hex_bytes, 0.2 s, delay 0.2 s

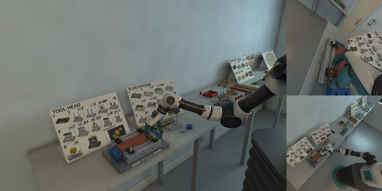R 36 567 881, 0 100 0, -93 0 -37, 49, tips 23 8 123, 24 73 125, 6 72 125, -10 40 66, -21 39 60. Base. Camera 664, -1 35 94, 100 4 0

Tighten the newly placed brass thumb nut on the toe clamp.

7FF8117FB8008008009B57F08608038008008008008008008008008008008008008007FD803
